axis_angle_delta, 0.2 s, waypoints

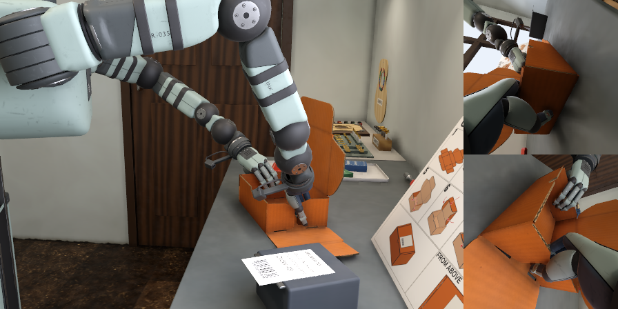R 552 -81 16, 31 -7 -95, 23 97 1, 0, tips 11 34 104, 16 43 105, 3 44 104, -10 43 101. L 535 104 27, 48 -23 -85, -4 96 -29, 6, tips 14 -32 102, 17 -49 103, 4 -52 104, -10 -55 102. Base. Camera 166 -906 390, 26 93 -25, 97 -26 1

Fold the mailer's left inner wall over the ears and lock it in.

right position: -0.3 -0.3 -1.5; rotation: -0.39 0.92 0.03 1.4; thumb: 0.7 3.3 -1.9; index: 0.0 -1.8 -0.9; middle: 0.1 -0.7 -0.3; ring: 0.1 -0.3 -0.1
left position: 0.0 -0.2 -1.5; rotation: 0.98 0.21 -0.06 4.2; gripper: 0.1; thumb: 0.3 -2.9 -1.7; index: 0.0 1.2 -0.5; middle: 0.0 0.9 -0.4; ring: 0.0 0.3 0.0
base: 0.0 0.0 0.0
